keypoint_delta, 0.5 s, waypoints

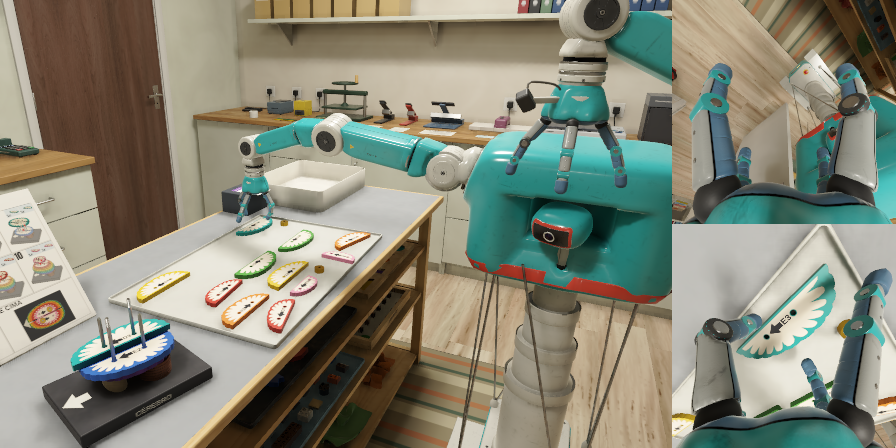R -246 496 1428, -1 100 1, 92 2 -40, 66, tips 0 -40 123, 92 0 112, 0 40 123, -96 0 108. L 333 172 684, 0 100 0, -90 0 44, 126, tips 0 73 123, 73 0 123, 0 -73 123, -73 0 123. Base. Camera 550, 0 35 94, 100 -1 0

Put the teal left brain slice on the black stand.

R504537501495499503503500498t500500500i504500496m500500500r500500500 L500500501500500499500499499 B500500500
